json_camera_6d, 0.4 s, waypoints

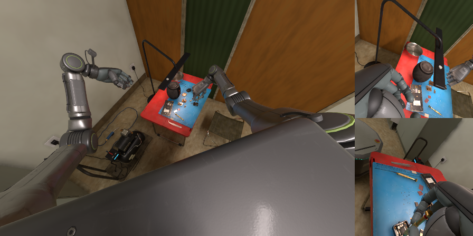R 165 -149 961, 0 52 86, -91 36 -22, 0, tips 21 43 127, 23 65 129, 8 54 74, -12 51 67, -26 50 60. L -252 -174 648, 74 57 35, -7 59 -81, 10, tips 21 -36 128, 21 -76 130, 7 -52 88, -12 -48 79, -25 -47 71. Camera 804, 0 -52 -85
{"right": {"position": [0.165, -0.149, 0.961], "rotation": [0.418, 0.779, -0.468, -0.908, 0.356, -0.219], "gripper": 0.000, "thumb": [0.021, 0.043, 0.127], "index": [0.023, 0.065, 0.129], "middle": [0.008, 0.054, 0.074], "ring": [-0.012, 0.051, 0.067], "little": [-0.026, 0.050, 0.060]}, "left": {"position": [-0.252, -0.174, 0.648], "rotation": [0.664, -0.574, -0.479, -0.074, 0.587, -0.806], "gripper": 0.010, "thumb": [0.021, -0.036, 0.128], "index": [0.021, -0.076, 0.130], "middle": [0.007, -0.052, 0.088], "ring": [-0.012, -0.048, 0.079], "little": [-0.025, -0.047, 0.071]}}

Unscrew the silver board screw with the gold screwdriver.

{"right": {"position": [0.166, -0.155, 0.951], "rotation": [0.316, 0.812, -0.491, -0.949, 0.268, -0.167], "gripper": 0.000, "thumb": [0.023, 0.048, 0.126], "index": [0.023, 0.060, 0.128], "middle": [0.008, 0.053, 0.075], "ring": [-0.012, 0.051, 0.067], "little": [-0.026, 0.050, 0.060]}, "left": {"position": [-0.252, -0.174, 0.648], "rotation": [0.664, -0.574, -0.479, -0.074, 0.587, -0.806], "gripper": 0.010, "thumb": [0.021, -0.036, 0.128], "index": [0.021, -0.076, 0.129], "middle": [0.007, -0.052, 0.088], "ring": [-0.012, -0.048, 0.078], "little": [-0.025, -0.047, 0.071]}}
